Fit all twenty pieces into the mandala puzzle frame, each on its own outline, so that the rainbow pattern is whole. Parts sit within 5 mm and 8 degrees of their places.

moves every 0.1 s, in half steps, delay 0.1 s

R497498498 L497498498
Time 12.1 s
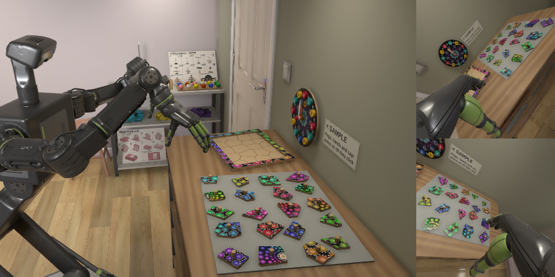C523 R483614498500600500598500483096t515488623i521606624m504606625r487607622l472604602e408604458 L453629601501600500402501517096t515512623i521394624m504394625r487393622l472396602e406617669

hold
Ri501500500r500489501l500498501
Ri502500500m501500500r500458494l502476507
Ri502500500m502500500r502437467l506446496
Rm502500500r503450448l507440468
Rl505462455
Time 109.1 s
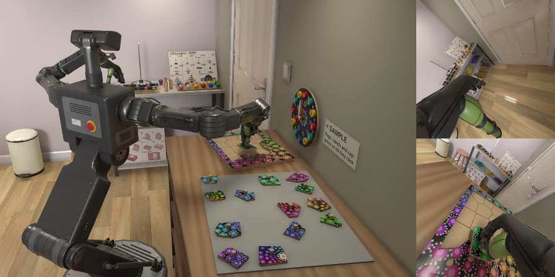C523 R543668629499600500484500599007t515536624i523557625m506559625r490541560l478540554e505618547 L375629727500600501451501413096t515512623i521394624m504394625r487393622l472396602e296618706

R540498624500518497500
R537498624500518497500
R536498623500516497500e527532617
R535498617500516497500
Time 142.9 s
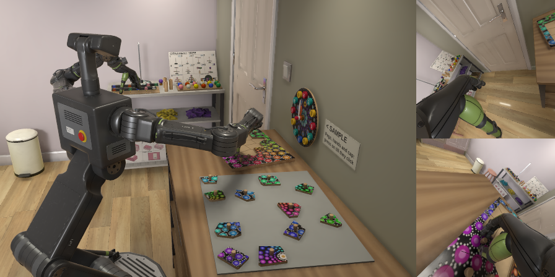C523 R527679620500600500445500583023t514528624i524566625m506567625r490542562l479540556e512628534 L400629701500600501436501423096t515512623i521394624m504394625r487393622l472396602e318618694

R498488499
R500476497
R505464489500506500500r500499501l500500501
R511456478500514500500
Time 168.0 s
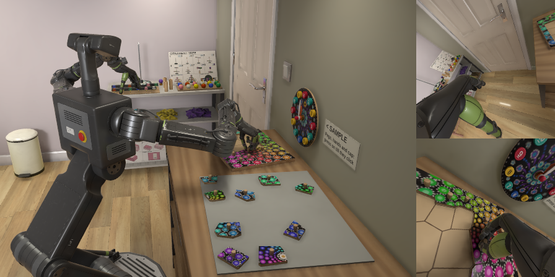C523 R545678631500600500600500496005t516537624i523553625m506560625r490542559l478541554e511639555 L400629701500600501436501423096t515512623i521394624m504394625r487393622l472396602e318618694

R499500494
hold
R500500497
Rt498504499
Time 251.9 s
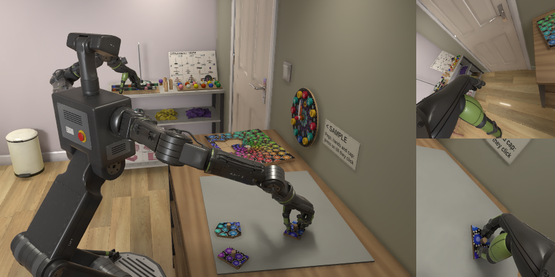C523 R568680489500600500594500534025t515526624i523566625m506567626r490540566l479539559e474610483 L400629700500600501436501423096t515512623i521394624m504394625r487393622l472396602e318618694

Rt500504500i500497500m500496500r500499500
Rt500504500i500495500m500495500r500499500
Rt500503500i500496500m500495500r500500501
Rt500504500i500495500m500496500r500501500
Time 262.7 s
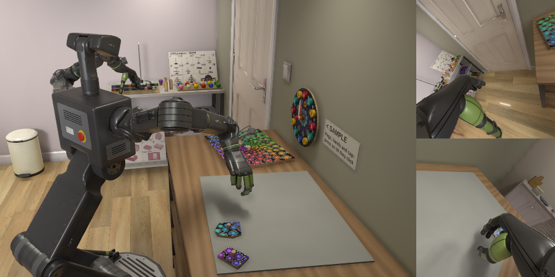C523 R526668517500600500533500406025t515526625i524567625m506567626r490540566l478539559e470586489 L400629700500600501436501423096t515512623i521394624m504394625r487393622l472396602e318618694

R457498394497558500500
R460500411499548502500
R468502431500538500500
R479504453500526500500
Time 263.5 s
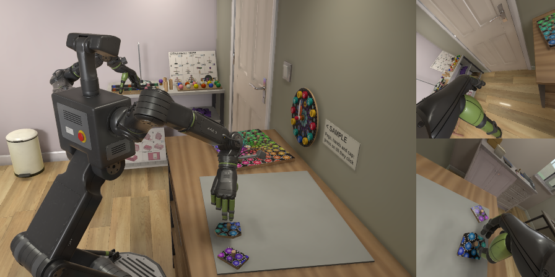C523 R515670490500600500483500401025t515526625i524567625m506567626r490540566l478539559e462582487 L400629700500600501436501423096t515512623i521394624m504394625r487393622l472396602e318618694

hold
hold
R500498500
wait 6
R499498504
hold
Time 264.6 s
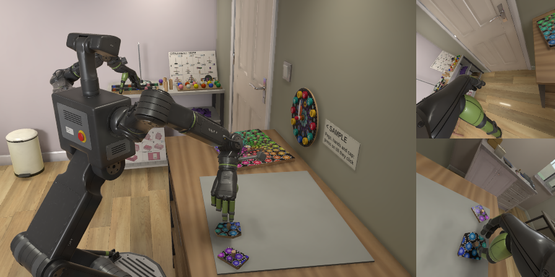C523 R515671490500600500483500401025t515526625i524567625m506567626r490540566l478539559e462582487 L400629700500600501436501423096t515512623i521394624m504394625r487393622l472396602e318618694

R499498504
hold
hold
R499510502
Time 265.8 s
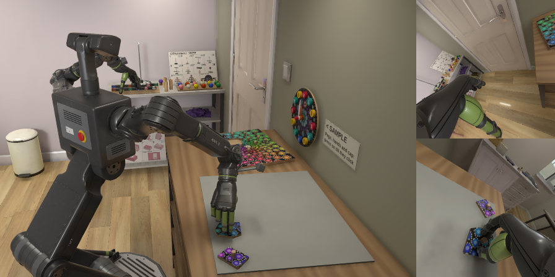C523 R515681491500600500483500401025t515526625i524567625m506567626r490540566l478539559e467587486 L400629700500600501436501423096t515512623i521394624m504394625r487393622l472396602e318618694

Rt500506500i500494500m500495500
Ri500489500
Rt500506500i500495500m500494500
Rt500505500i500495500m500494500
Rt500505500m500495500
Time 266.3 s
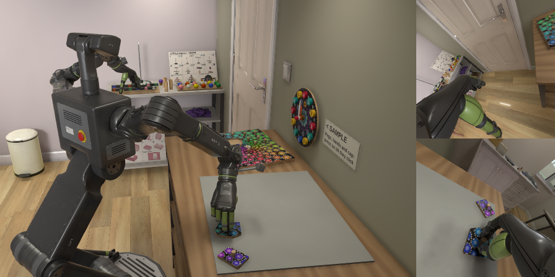C523 R515681491500600500483500401012t515533625i524559625m506561626r490540566l478539559e467587486 L400629700500600501436501423096t515512623i521394624m504394625r487393622l472396602e318618694

Rt500503499i500497499m500498499
Rt500506498i499496499m500498499r500500497l501500498
R500486503
R500472503i499496499m500497499r500500497l501500497
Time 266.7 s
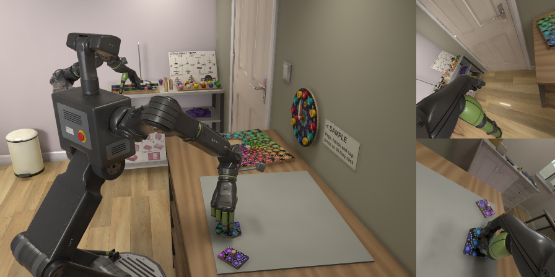C523 R515680491500600500483500401007t515536624i524557626m506558625r490540564l479539558e466586486 L400629700500600501436501423096t515512623i521394624m504394625r487393622l472396602e318618694

R504460512500494500500t501505499r500500497
R507452525500486500500l500500498
R513456544500474500500r500501497l500500498
R520466565500462500500
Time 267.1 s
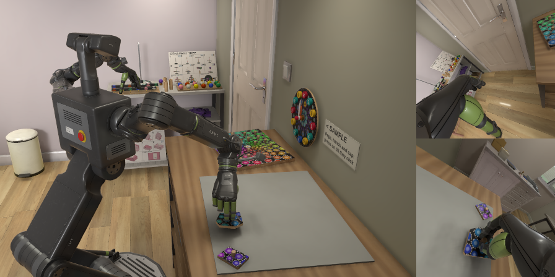C523 R516672494500600500490500400006t515536624i524557625m506557625r490540561l479540556e464584487 L400629700500600501436501423096t515512623i521394624m504394625r487393622l472396602e318618694

R527478590500446500500
R533488609500436500500r500501499l500501499
R533494616500430500500
R530498617500430500500
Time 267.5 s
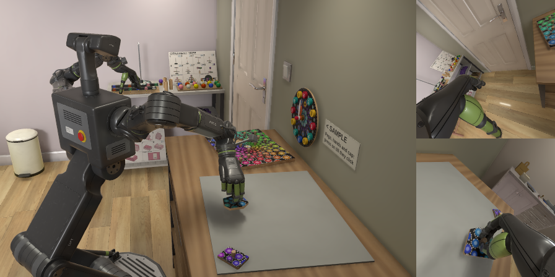C523 R522668514500600499531500405006t515536624i524557625m506557625r490542559l478540554e468584488 L400629700500600501436501423096t515512623i521394624m504394625r487393622l472396602e318618694

R526500616502432501500
R526500616502430501500
R524500615501430498500
R523500617501430498500
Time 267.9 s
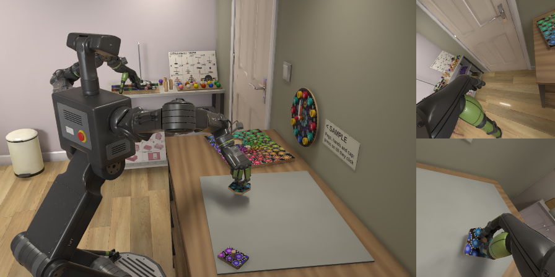C523 R528668542500600499579499438006t515536624i524557625m506557625r490542559l478541554e480593492 L400629700500600501436501423096t515512623i521394624m504394625r487393622l472396602e318618694

R519500616502432501500
R516498616502432501500
R515500618502430501500
R515500618503430500500
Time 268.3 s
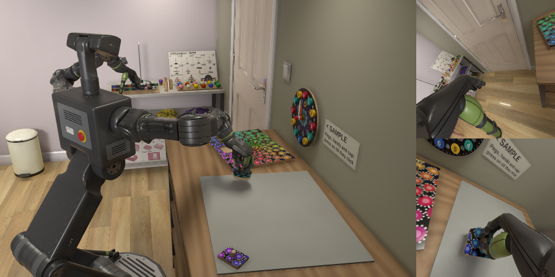C523 R532668567499600499599500485006t515536624i524557625m506557625r490542559l478541554e491606497 L400629700500600501436501423096t515512623i521394624m504394625r487393622l472396602e318618694

R511500616501430498500
R507498618500430500500
R506500617502430501500
R505500618502430501500e536588567
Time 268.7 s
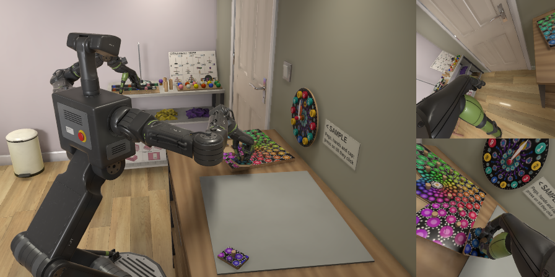C523 R534668589500600499595501530006t515536624i524557625m506557625r490542559l478541554e499621504 L400629700500600501436501423096t515512623i521394624m504394625r487393622l472396602e318618694

R503498617501430498500
R500498618501430498500
R496500617502430501500
R495498619502430501500
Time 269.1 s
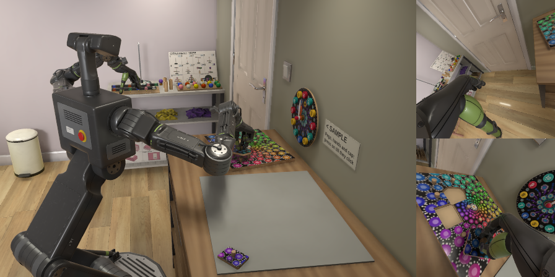C523 R534668615500600499568501574006t515536624i524557625m506557625r490542559l478541554e506638521 L400629701500600501436501423096t515512623i521394624m504394625r487393622l472396602e318618694

R493498617501430498500
R491500616501430498500
R489498612503432500500
R489500602502438501500
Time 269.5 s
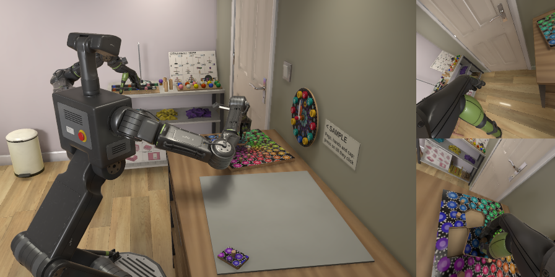C523 R533669641500600499522501598006t515536624i524557625m506557625r490542559l478541554e509646546 L400629701500600501436501423096t515512623i521394624m504394625r487393622l472396602e318618694

R490504584501448498500
R490508566501460498500
R493514544501474498500
R497520525501484498500
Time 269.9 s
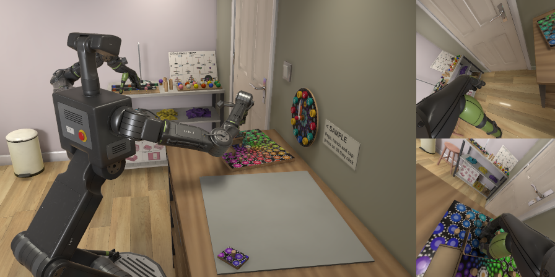C523 R531670658500600499487501599006t515536624i524557625m506557625r490542559l478541554e508644568 L400629701500600501436501423096t515512623i521394624m504394625r487393622l472396602e318618694

R499524509501492498500
R500522500
R500514497
hold
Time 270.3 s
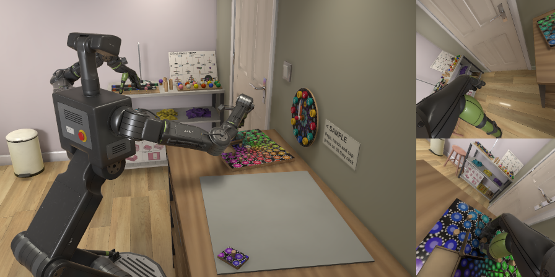C523 R531675661501600500482501598006t515536624i524557625m506557625r490542559l478541554e506646572 L400629701500600501436501423096t515512623i521394624m504394625r487393622l472396602e318618694

hold
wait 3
R499498494
hold
hold
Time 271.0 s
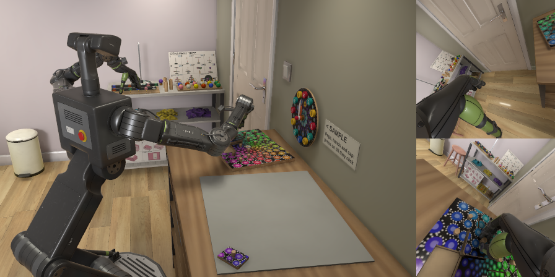C523 R531676660501600500482501598006t515536624i524557625m506557625r490542559l478541554e506646572 L400629701500600500436501423096t515512623i521394624m504394625r487393622l472396602e318618694

hold
R498496499
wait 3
R498498496502502501500
R499500494502504501500
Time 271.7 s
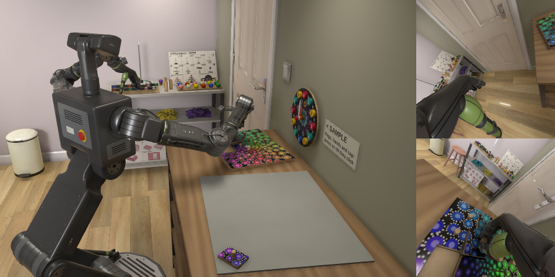C523 R530675660500600500482500598006t515536624i524557625m506557625r490542559l478541554e507646571 L400629701500600500436501423096t515512623i521394624m504394625r487393622l472396602e318618694

R501504496502504501500
R500508497
R500510497
R500510497
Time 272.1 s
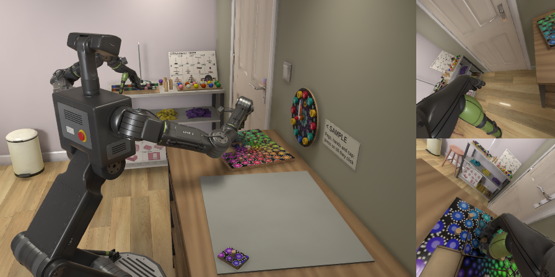C523 R530677660500600501484499599006t515536624i524557625m506557625r490542559l478541554e506647570 L400629701500600501436501423096t515512623i521394624m504394625r487393622l472396602e318618694

R498506499
R499504502
R500502500
R498502499
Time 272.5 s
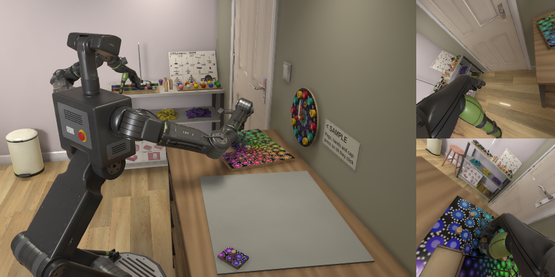C523 R530679660500600500484499599006t515536624i524557625m506557625r490542559l478541554e506648571 L400629701500600500436501423096t515512623i521394624m504394625r487393622l472396602e318618694

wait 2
R500498497
hold
Rt501504499i500497499m500499500
Rt500501500i500499500
Rt500499500i500501500m500501500
Rt500497500i500503500m500503500
Rt500495500i500505500m500505500
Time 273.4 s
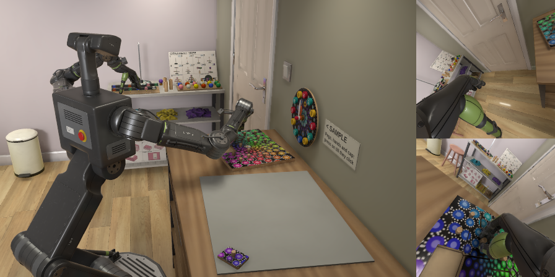C523 R530679660500600501484499599008t515534625i524557626m506558625r490542559l478541554e506648570 L400629701500600500436501423096t515512623i521394624m504394625r487393622l472396602e318618694

Rt500492500i500510500m500509500r500499503l500499502
Rt500494500i500508500m500507500r500498503l500499504
Ri500504500r500498504
Rr500499503l501499503
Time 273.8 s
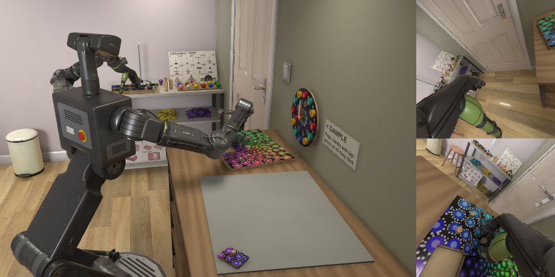C523 R530679660500600501484499599024t515527625i524567626m506566625r490540562l478540557e506648570 L400629701500600500436501423096t515512623i521394624m504394625r487393622l472396602e318618694

Rl501500502
R498496499r500500502
R498488499l500500501
R500476497
R502464487500506500500r500501501
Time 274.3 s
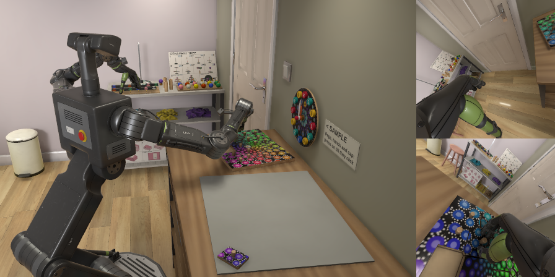C523 R530678660500600501484499599025t515526625i524566626m506567625r490540565l479539559e506648571 L400629701500600501436501423096t515512623i521394624m504394625r487393622l472396602e318618694

R502458472500514500500
R505462447500526500500
R508472423498538499500
R509482396497552500500e511496388
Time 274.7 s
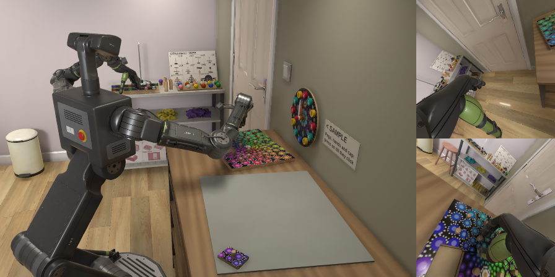C523 R531670652500600500498500600025t515526625i524566626m506567625r490540566l479539560e509646559 L400629701500600500436501423096t515512623i521394624m504394625r487393622l472396602e318618694

R510488378499562502500
R509494369500566500500
R506496367500568500500
R503498370499568502500
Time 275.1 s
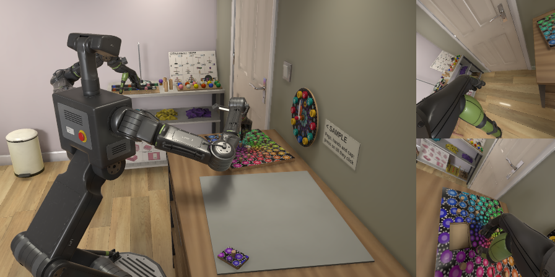C523 R534668630500600500537500593025t515526625i524566626m506567625r490540566l479539560e509644537 L400629700500600501436501423096t515512623i521394624m504394625r487393622l472396602e318618694

R503496370499568502500
R502496369500568500500
R500496368500568500500
R497496368500568500500
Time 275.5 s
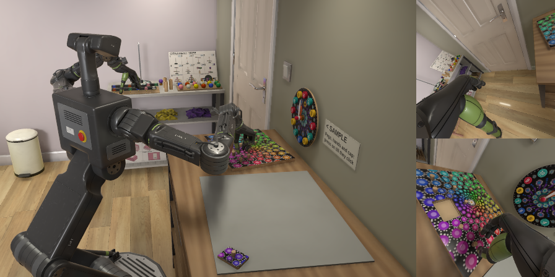C523 R535668602500600500577500564025t515526625i524566626m506567625r490540566l479539560e502630511 L400629701500600500436501423096t515512623i521394624m504394625r487393622l472396602e318618694

R496496370499568502500
R496496370499568502500e438392456
R495496369500570500500e437416465
R492496369498570499500
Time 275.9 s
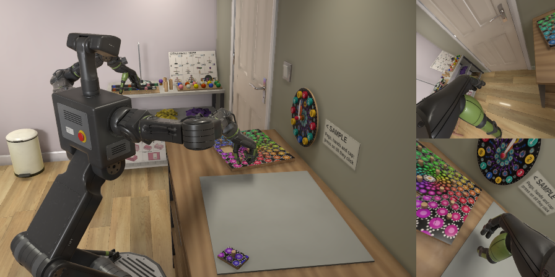C523 R534668574500600500598500519025t515526625i524566626m506567625r490540566l479539560e489603496 L400629700500600501436501423096t515512623i521394624m504394625r487393622l472396602e318618694

R491498371497568500500
R488498371499568502500
R486498370500568500500
R485496369498568499500
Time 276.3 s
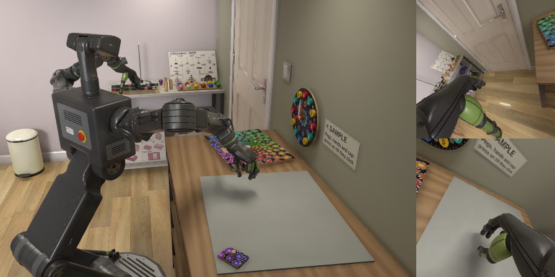C523 R532668542500600501593500462025t515526625i524566626m506567625r490540566l479539560e473587490 L400629700500600501436501423096t515512623i521394624m504394625r487393622l472396602e318618694

R483496371497568500500
R482498372499568502500
R480498373500568500500
R477498373498568499500
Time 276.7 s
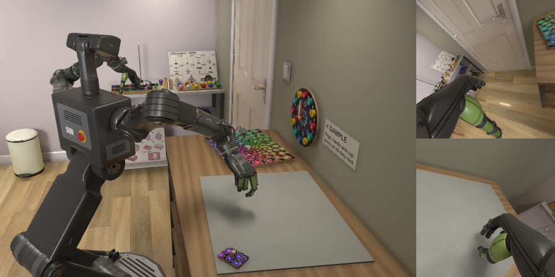C523 R529668518500600501567501426025t515526625i524566626m506567625r490540566l479539560e465582488 L400629700500600501436501423096t515512623i521394624m504394625r487393622l472396602e318618694

R475498372497568500500
R474498374497566500500
R473496376499566502500
R472496380499564502500
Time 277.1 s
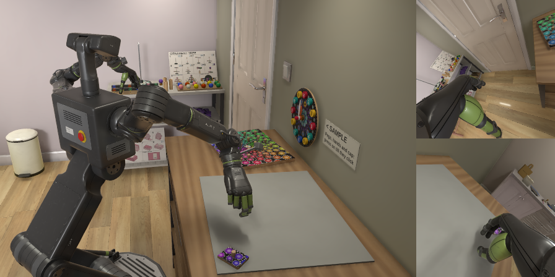C523 R524668487500600500517500401025t515526625i524566626m506567625r490540566l479539560e459579487 L400629700500600501436501423096t515512623i521394624m504394625r487393622l472396602e318618694

R474498388498560499500
R477500408498550499500
R481502430499538502500
R486504454499526502500
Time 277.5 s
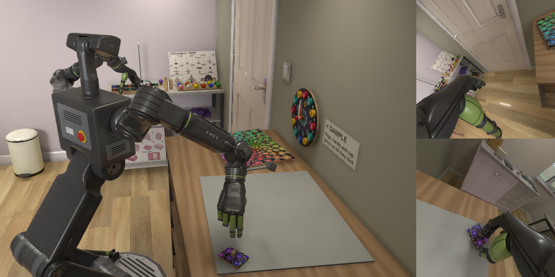C523 R519668464500600501476501403025t515526625i524566626m506567625r490540566l479539560e459581486 L400629700500600501436501423096t515512623i521394624m504394625r487393622l472396602e318618694

R491506471497516500500
R495506489
R498508499500502500500
hold
